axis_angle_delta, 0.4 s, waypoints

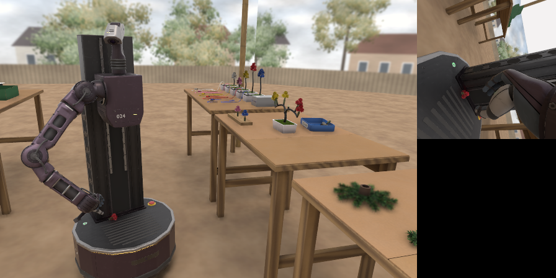R 90 -149 396, -25 54 -80, -96 -5 26, 33, tips 12 17 105, 17 62 105, 3 62 105, -10 62 102, -23 64 92. Base. Camera 1376 -459 1119, -78 56 -29, 58 82 2

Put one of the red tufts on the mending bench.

position: -4.4 2.0 -4.3; rotation: 0.35 -0.24 0.91 28.9; gripper: 3.1; thumb: 0.0 0.1 0.0; index: 0.0 -0.1 0.0; middle: 0.0 -0.1 0.0; ring: 0.0 0.0 0.0; little: 0.0 -0.1 0.0
